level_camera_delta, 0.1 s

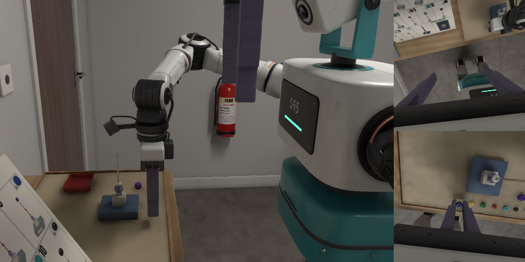R -89 405 721, 0 100 0, -12 0 99, 17. L 58 83 505, 0 100 0, -5 0 100, 128. Base. Camera 453, 1 29 96, 100 -2 0

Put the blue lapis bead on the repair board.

R500520500500500501515 L500500500 B500500500
